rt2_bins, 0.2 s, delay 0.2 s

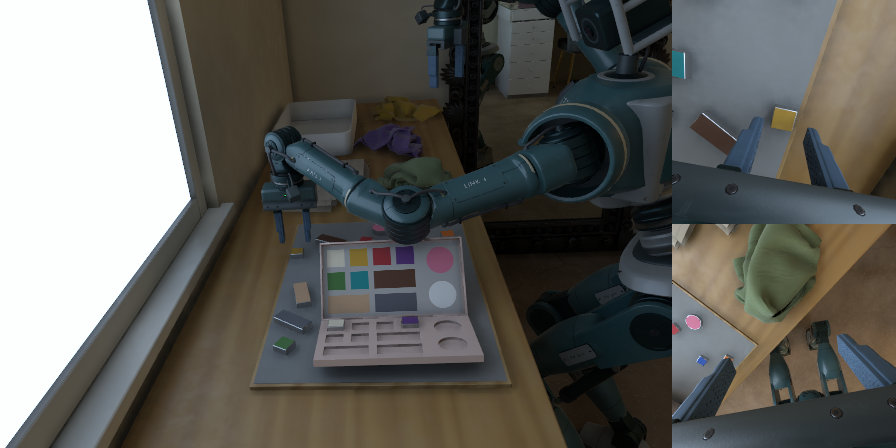R 416 16 312, 0 0 -100, 0 -100 0, 110. L 525 474 59, 0 1 -100, 78 62 1, 44. Base. Camera -247 1193 605, 60 -66 -45, -77 -64 -8

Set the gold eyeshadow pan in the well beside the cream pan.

0 128 128 128 128 128 128 0 127 129 120 128 128 128 152 128 128 128
